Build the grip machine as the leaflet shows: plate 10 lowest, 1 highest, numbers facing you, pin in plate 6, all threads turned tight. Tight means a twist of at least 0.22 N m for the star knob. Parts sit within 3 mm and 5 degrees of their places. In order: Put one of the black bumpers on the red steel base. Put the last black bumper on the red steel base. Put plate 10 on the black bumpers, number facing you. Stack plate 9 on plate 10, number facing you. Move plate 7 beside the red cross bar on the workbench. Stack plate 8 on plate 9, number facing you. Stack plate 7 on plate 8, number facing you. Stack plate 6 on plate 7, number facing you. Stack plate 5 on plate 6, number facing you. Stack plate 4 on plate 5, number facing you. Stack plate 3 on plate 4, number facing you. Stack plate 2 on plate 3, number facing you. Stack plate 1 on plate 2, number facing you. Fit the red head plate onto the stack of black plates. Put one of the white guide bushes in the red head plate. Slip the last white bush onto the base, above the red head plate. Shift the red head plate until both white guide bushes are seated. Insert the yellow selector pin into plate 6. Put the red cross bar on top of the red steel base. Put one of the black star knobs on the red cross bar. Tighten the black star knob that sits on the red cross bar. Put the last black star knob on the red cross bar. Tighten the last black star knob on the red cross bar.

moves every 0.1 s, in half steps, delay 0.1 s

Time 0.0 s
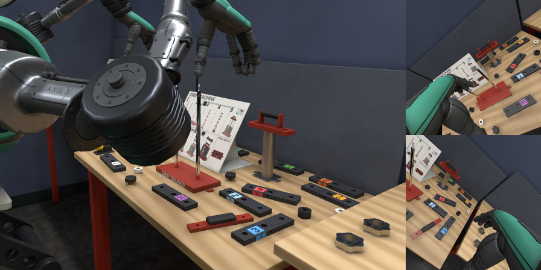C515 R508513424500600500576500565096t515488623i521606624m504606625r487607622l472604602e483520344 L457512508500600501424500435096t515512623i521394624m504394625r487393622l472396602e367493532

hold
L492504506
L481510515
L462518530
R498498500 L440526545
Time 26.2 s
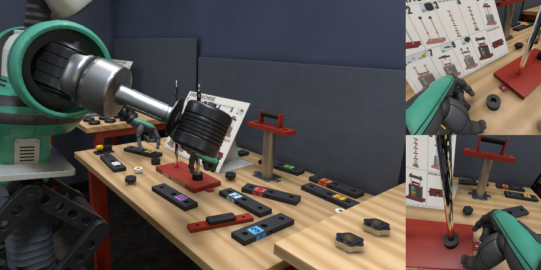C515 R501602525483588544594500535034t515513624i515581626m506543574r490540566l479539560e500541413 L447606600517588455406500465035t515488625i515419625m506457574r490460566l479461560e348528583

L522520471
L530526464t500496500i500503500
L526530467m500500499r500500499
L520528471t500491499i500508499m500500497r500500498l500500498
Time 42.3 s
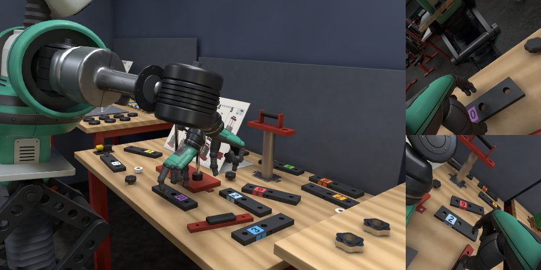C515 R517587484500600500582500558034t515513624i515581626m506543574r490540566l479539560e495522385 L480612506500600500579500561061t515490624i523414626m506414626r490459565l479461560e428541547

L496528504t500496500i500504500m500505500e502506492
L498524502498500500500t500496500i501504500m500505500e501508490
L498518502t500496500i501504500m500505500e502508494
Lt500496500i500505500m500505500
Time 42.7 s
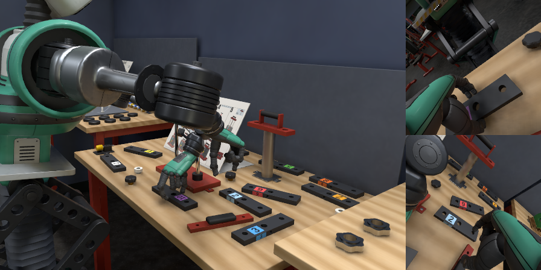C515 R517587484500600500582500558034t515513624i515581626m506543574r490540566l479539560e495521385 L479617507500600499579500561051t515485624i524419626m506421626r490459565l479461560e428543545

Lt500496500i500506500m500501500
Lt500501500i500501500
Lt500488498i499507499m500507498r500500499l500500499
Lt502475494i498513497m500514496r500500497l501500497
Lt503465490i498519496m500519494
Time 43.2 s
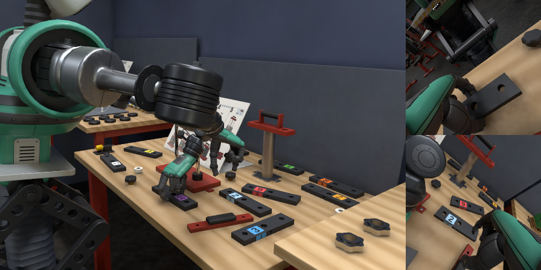C515 R517587484500600500582500558034t515513624i515581626m506543574r490540566l479539560e495521385 L479618507500600499579500561045t515482624i524422626m506422625r490459565l478461559e428543546

L500498500t503467490r500500497l501499497
Lt503466489i499519496m499519494r500500497l501499497
hold
Lr500500497l500500498
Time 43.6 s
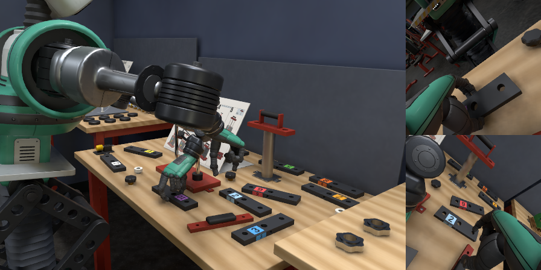C515 R517587484500600500582500558034t515513624i515581626m506543574r490540566l479539560e495521385 L479618507500600499579501562043t515481624i524423625m506423625r490459561l479460555e428543546

hold
Lr500499497l500500498
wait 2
Lr499499499l500499499
L500496500
hold
Lt504466489r500499499l500499499
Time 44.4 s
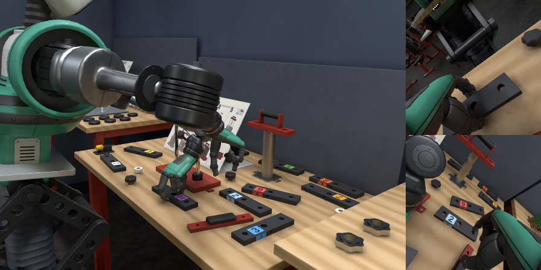C515 R517587484500600500582500558034t515513624i515581626m506543574r490540566l479539560e495521385 L479618507500600499579501561043t515481624i524423625m506423625r490457556l478458551e428543545

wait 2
L500488500
L498478500
L496466498
R498498500 L492454496
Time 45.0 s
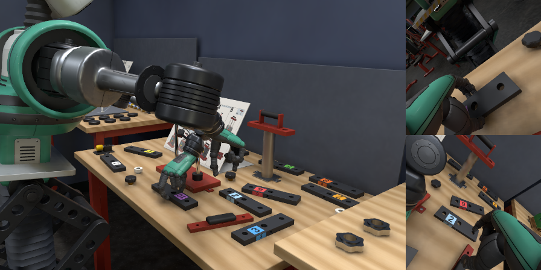C515 R517587484500600500582500558034t515513624i515581626m506543574r490540566l479539560e495522385 L479615507500600500579500561043t516481624i524423625m506423625r490457556l478458551e428542547

L484440493500494500500
L473436491500486500500
L461440486500474500500
L451444485500464502500e453482565
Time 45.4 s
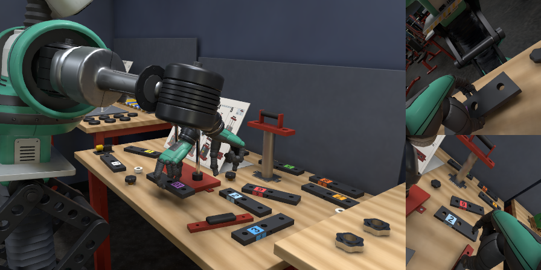C515 R517587484500600500582500558034t515513624i515581626m506543574r490540566l479539560e495521385 L474604505500600500573500569043t516481624i524423625m506423625r490457556l478458551e423539557

L449444487498454502500e444482567
L449444489498444500500e434482568
L454440493498438500500e427480566
L462432498498436500500e427474560
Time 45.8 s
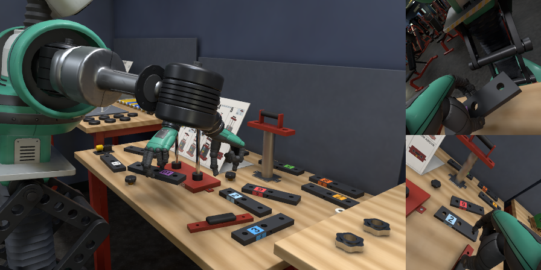C515 R517587484500600500582500558034t515513624i515581626m506543574r490540566l479539560e495521385 L463593503500600500542500591043t516481624i524423625m506423625r490457556l478458551e409535571

L470424508500434500500e427466552
L479416513500434502500e426458546
L485406521498434502500e430452540
L489400527498436500500e432450534
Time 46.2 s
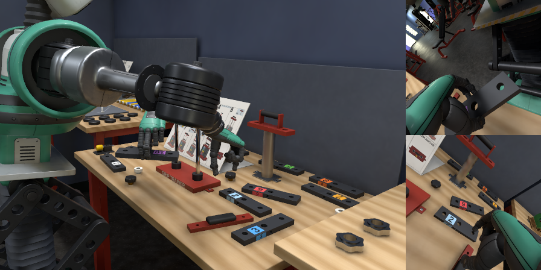C515 R517587484500600500582500558034t515513624i515581626m506543574r490540566l479539560e495521386 L458578506500600500495500600043t516481624i524423625m506424625r490457556l478458551e394527581

L496392536500436500500e431446528
L502388542500436500500t502466489e437442519
L509386546498438500500e445440513
L511386549498440502500
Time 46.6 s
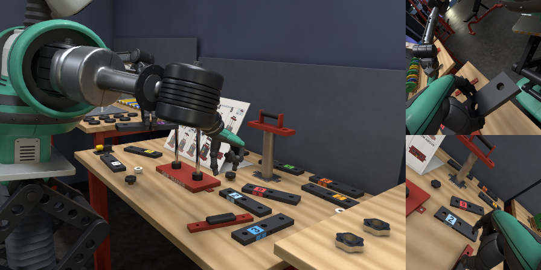C515 R517587484500600500582500558034t515513624i515581626m506543574r490540566l479539560e495521386 L458556514501600500451500587043t516481624i524423625m506424625r490457556l478458551e381515586

L515384555500440502500
L517386559500440502500
L521390561500440500500
L523394563500442500500e488450495
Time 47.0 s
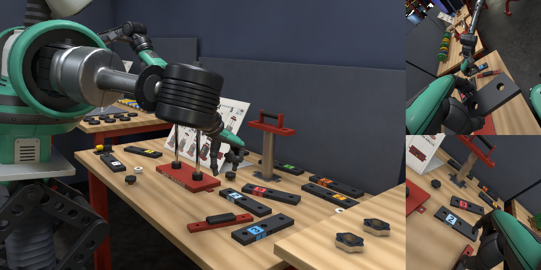C515 R517587484500600500582500558034t515513624i515581626m506543574r490540566l479539560e495521386 L462534526500600500419500559043t516481624i524423625m506423625r490457556l478458551e375506586

L526400567500440500500e493448490
L528406571502438500500
L530422570502438502500
L534436568502436502500
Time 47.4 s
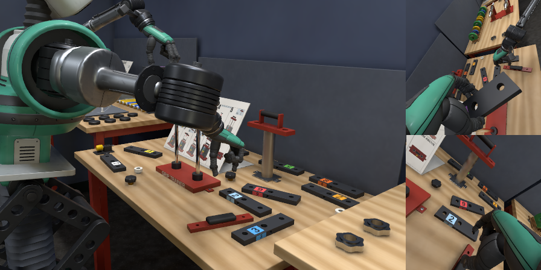C515 R517587484500600500582500558034t515513624i515581626m506543574r490540566l479539560e495522385 L468516541500600499402500518043t516481624i524423625m506423625r490457556l478458551e374496584

L534462564500436500500
L533482560502436500500
L533510552502438500500e522480491
L530530542502442500500e524488493
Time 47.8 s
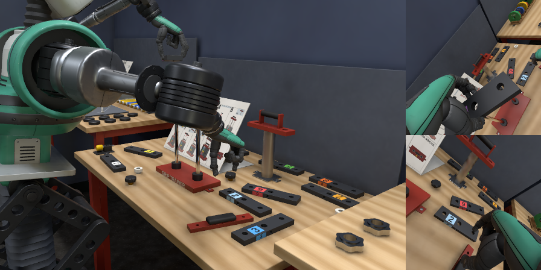C515 R517587484500600500582500558034t515513624i515581626m506543574r490540566l479539560e495522386 L475512553500600499404499472043t516481624i524423625m506423625r490457556l478458551e378492582

L526542533502452500500e524496495
L519542523502460500500e524498495
L513536513502472502500
L508526506502482500500
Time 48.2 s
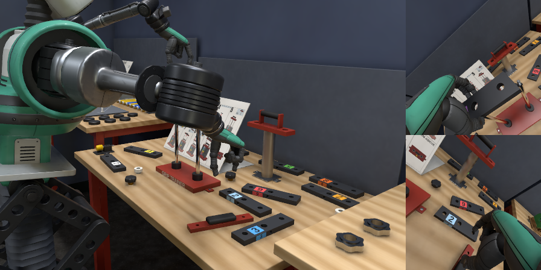C515 R517587484500600500582500558034t515513624i515581626m506543574r490540566l479539560e495522386 L480522559500600499416499445043t516481624i524423625m506423625r490457556l478458551e383491581

hold
L500498498
L498494498500500500500
L498494498
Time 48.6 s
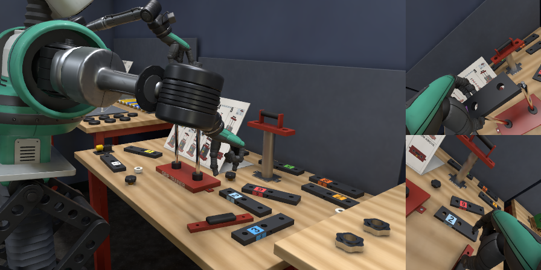C515 R517587484500600500582500558034t515513624i515581626m506543574r490540566l479539560e495522385 L480524559500600499418500442043t516481624i524423625m506423625r490457556l478458551e384492581

hold
hold
hold
hold
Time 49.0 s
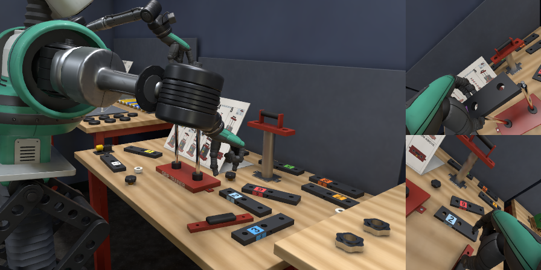C515 R517587484500600500582500558034t515513624i515581626m506543574r490540566l479539560e495522385 L481524559500600499418499442043t516481624i524423625m506423625r490457556l478458551e384492581

hold
L503494490502500500500
L509498481504500500500
L518504469506502502500
L526506463508502502500
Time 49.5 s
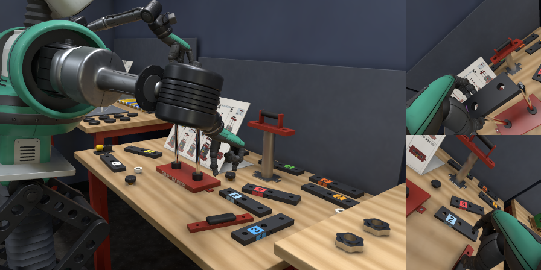C515 R517587484500600500582500558034t515513624i515581626m506543574r490540566l479539560e495522386 L482525557500600501418500442043t516481624i524423625m506423625r490457556l478458551e387491580

L524508465508502500500
L519510473506500500500
L507514484504500500500
L502518494e504502500
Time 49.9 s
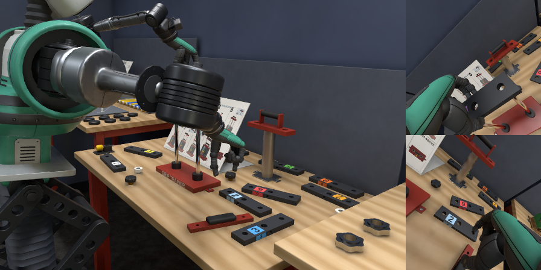C515 R517587484500600500582500558034t515513624i515581626m506543574r490540566l479539560e495522385 L487528551499600506418502443043t516481624i524423625m506423625r490457556l478458551e393491578

L498522498e498504502
L498522500e500506502
L498516498e496506504
L498506498
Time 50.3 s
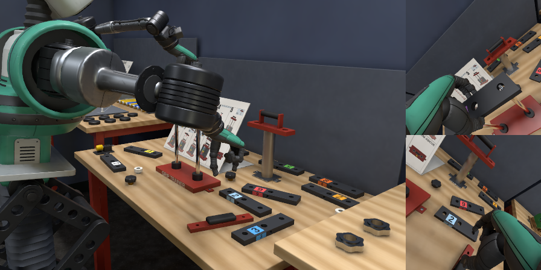C515 R517587484500600500582500558034t515513624i515581626m506543574r490540566l479539560e495521385 L487534551499600506418503443043t516481624i524423625m506423625r490457556l478458551e393493578

hold
L498496498
hold
hold
L498504498
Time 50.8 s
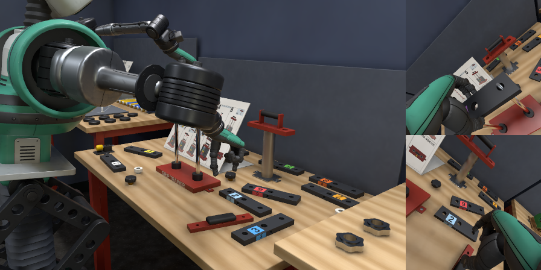C515 R517587484500600500582500558034t515513624i515581626m506543574r490540566l479539560e495521386 L487536551499600506418503443043t516481624i524423625m506423625r490457556l478458551e393493579

L498520498
L496544498
L496564498
L496576498e504528506
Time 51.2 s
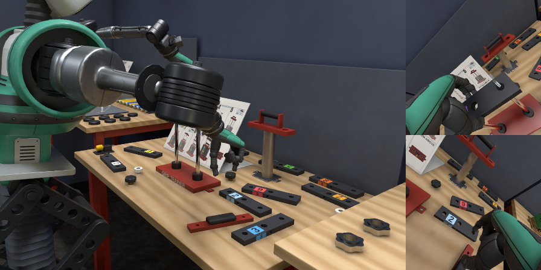C515 R517587484500600500582500558034t515513624i515581626m506543574r490540566l479539560e495521386 L487543551500600506418503443043t516481624i524423625m506423625r490457556l478458551e394497580

L496580496e504530506
L496582496e508532504
L496582496e506530504
L496584496e510534501
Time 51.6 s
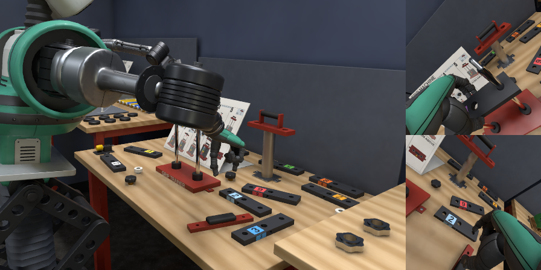C515 R517587484500600500582500558034t515513624i515581626m506543574r490540566l479539560e495521386 L487561551500600506418503443043t516481624i524423625m506423625r490457556l478458551e395504581

L496584496e510536501
L496586496e512538499
L496584496e510538499
L494582496e514538495
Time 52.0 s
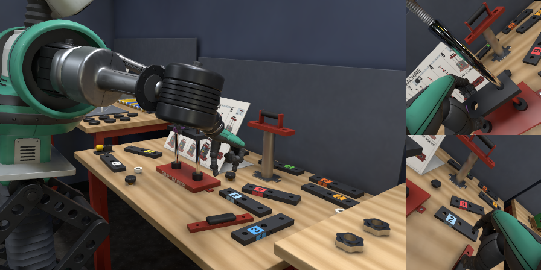C515 R517587484500600500582500558034t515513624i515581626m506543574r490540566l479539560e495521386 L487580551500600506418503443043t516480624i524423625m506423625r490457556l478458551e398512580

L494582496e512540495
L494580496e514540493
L494578496500502500500e514538491
L494564496t501467489i497520495e512532491
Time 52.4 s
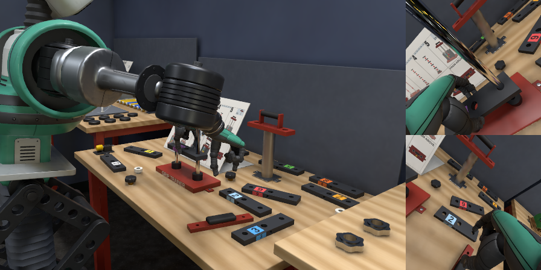C515 R517587484500600500582500558034t515513624i515581626m506543574r490540566l479539560e495522386 L487598551500600506418503443043t516480624i524423625m506423625r490457556l478458551e401520579

L494548494e510526493
L494530496e506518496
L494520496t501475493i499516497m500515496e504510498
L494508496t500492499i500506500m500505499
